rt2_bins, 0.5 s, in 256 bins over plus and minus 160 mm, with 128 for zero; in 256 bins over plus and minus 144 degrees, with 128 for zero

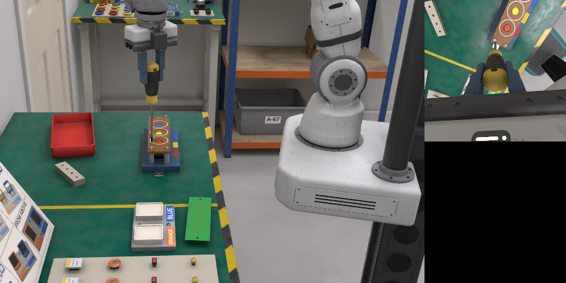R 481 82 247, 1 0 -100, -70 -72 0, 31. Base. Camera 135 1241 691, 15 -88 -45, -98 -19 4

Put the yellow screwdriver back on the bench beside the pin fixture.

0 114 146 131 121 121 94 255 128 128 128
